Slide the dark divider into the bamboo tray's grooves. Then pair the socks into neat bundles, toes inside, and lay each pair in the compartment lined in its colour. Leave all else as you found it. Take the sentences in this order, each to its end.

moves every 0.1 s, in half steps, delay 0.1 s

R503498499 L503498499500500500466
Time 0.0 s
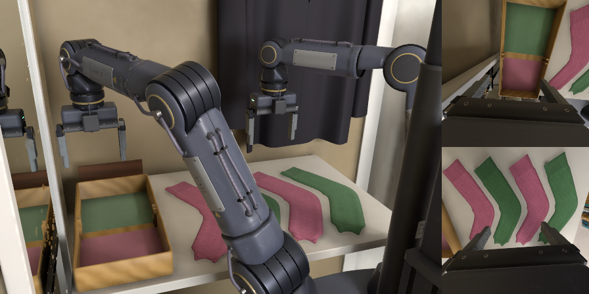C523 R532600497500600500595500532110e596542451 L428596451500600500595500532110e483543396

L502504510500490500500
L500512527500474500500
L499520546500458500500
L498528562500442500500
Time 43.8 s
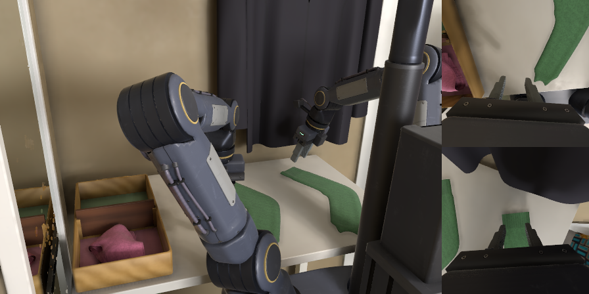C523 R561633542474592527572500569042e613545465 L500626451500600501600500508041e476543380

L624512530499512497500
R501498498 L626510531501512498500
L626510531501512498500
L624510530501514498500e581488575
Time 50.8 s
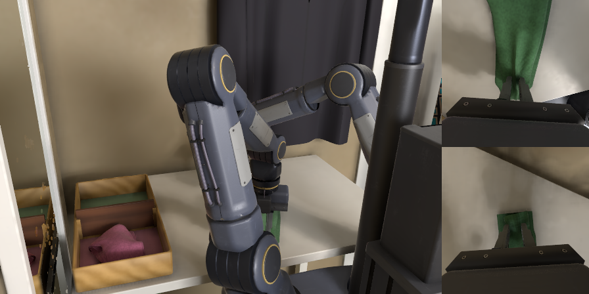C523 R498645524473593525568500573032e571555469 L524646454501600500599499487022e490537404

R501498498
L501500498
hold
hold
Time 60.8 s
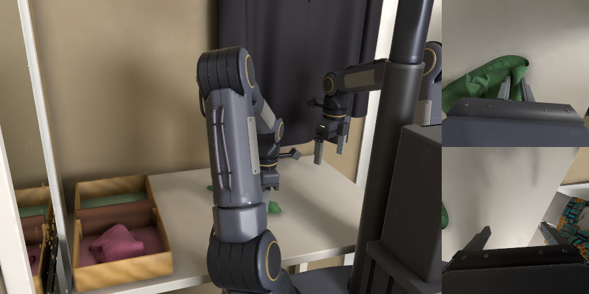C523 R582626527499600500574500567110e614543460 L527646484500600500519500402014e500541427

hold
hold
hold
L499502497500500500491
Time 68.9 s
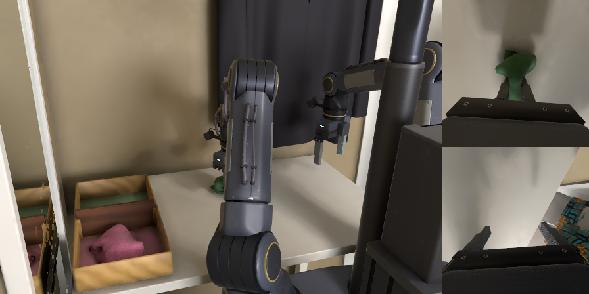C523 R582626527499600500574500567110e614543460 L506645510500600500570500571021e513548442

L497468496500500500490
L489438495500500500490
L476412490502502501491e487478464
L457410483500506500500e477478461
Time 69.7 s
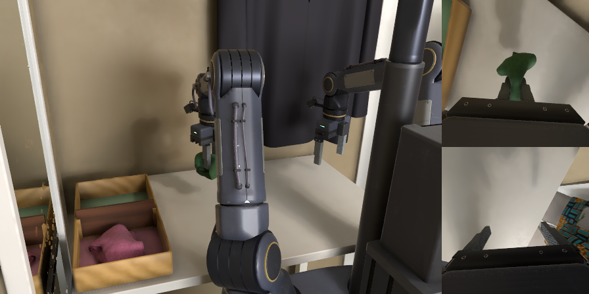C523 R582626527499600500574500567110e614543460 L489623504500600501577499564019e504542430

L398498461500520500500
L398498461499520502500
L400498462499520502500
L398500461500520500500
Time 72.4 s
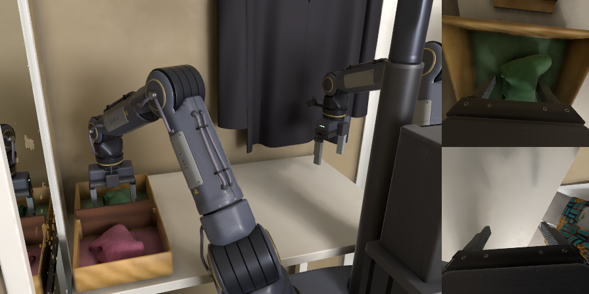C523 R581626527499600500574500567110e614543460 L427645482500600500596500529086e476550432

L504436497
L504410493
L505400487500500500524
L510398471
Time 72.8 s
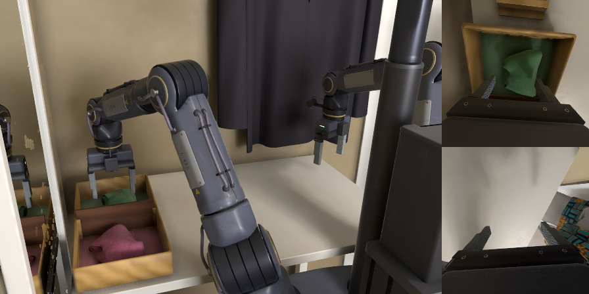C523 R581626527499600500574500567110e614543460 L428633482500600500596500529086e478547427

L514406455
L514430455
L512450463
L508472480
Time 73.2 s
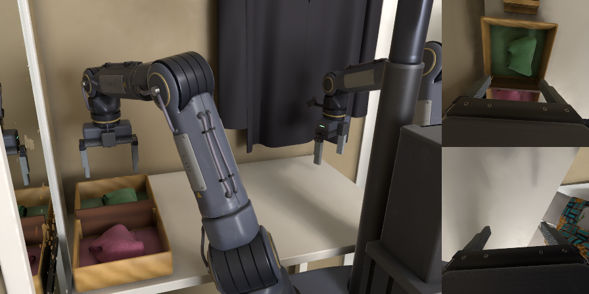C523 R581626527499600500574500567110e614543460 L430612473500600501596500529110e480542415

hold
L501500498
L501500498
hold
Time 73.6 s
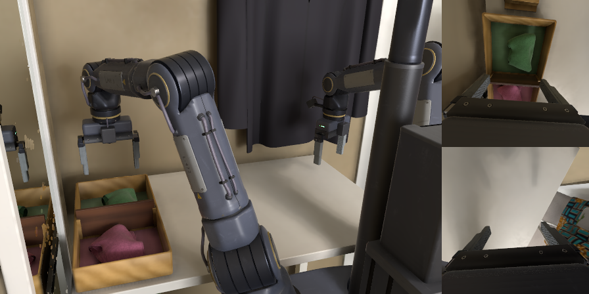C523 R581626527499600500574500567110e614543460 L431610471500600500596500529110e481541412

hold
hold
hold
hold
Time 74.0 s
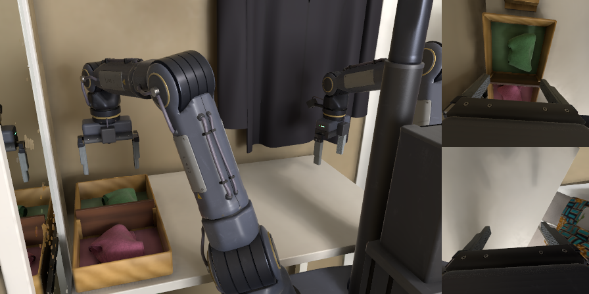C523 R581626527499600500574500567110e614543460 L431610471500600500596500529110e481541412

hold
hold
hold
hold
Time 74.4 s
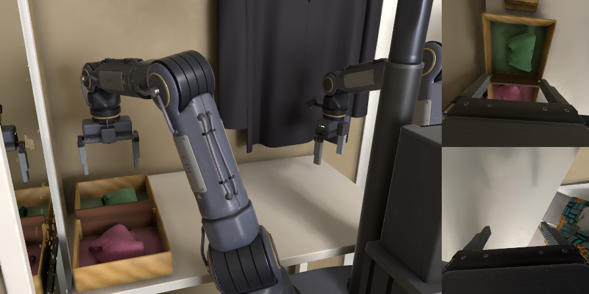C523 R581626527499600500574500567110e614543460 L431610471500600500596500529110e481541412

done
